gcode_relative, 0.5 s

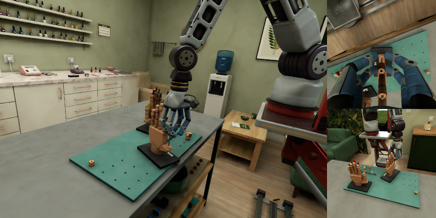R 523 344 157, -1 0 -100, 34 94 0, 13, tips 18 -15 147, 18 14 146, -18 15 147, -18 -15 147. Camera 269 859 412, 49 -82 -30, -84 -53 9

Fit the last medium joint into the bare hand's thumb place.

G91 G1 X-0.1 Y0.3 Z-40.0 A0.0 B0.0 C0.0 S24.0
M100 (thumb) 0.0 -6.4 0.3
M100 (index) 0.0 7.3 -0.1
M100 (middle) 0.0 7.6 -0.5
M100 (ring) 0.0 -6.9 -0.7
